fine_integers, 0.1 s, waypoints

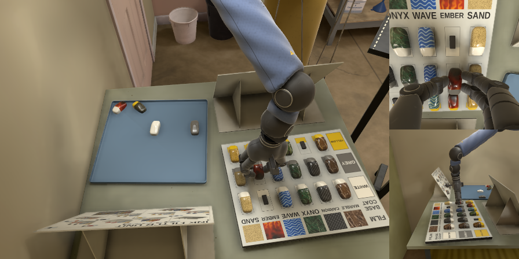R 882 -353 73, -9 -3 -100, 3 -100 3, 23, tips 0 -21 176, 15 24 177, -15 25 178. Base. Camera 1343 -518 886, -61 -4 -79, 2 100 -6
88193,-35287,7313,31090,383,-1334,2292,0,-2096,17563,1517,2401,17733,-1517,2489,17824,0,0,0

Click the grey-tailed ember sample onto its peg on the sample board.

88129,-35269,7111,31056,1118,-1339,815,0,342,16399,1517,692,17177,-1517,428,17037,5,13,1
